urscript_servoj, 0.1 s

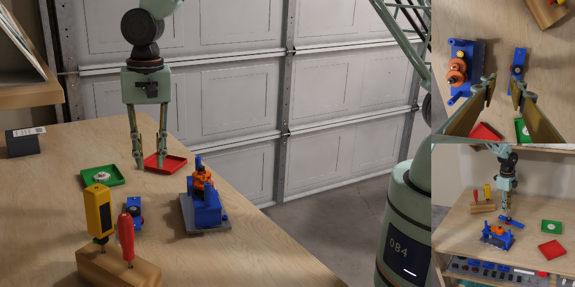R joints 35 34 106 0 39 -108, 636 -421 1042, 1 -1 -100, 96 -29 1, 34. Torso joints 168. Camera 932 542 1482, -42 -83 -37, -89 45 0
servoj([0.6086, 0.5866, 1.8584, 0.0049, 0.6822, -1.8893])
rq_move(206)
set_torso([0.168])

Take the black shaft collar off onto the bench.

servoj([0.6463, 0.5389, 1.9510, 0.0029, 0.6534, -1.9248])
